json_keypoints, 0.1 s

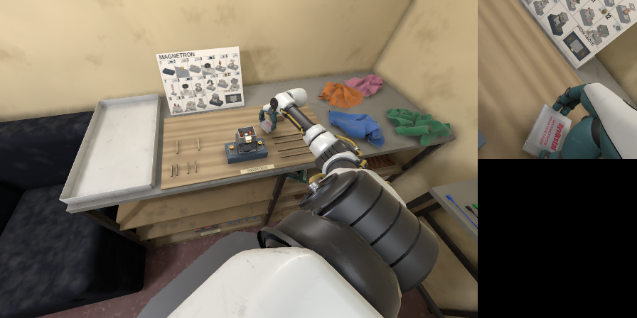R 466 -599 64, 0 0 -100, 99 -12 0, 59, tips 15 11 124, 24 85 125, 6 86 125, -10 40 59, -21 40 54. Base. Head -41 53. Camera 48 -55 676, 45 -39 -80, -65 -76 0
{"arm": {"points": [465.9, -599.5, 183.9, 426.9, -594.6, 63.8, 505.6, -603.8, 64.0], "thumb": [14.7, 11.4, 124.4], "index": [23.8, 85.2, 125.3], "middle": [6.3, 85.9, 125.0], "ring": [-9.7, 40.5, 59.2], "little": [-21.3, 40.3, 53.9]}, "base": [0.0, 0.0, 0.000], "head": [-0.710, 0.926]}

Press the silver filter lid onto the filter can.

{"arm": {"points": [461.0, -573.8, 218.0, 429.0, -575.1, 97.9, 493.5, -571.4, 98.1], "thumb": [16.7, 27.4, 122.4], "index": [23.3, 77.2, 125.2], "middle": [6.2, 79.4, 124.1], "ring": [-9.7, 41.5, 56.9], "little": [-21.3, 41.3, 51.9]}, "head": [-0.709, 0.926]}
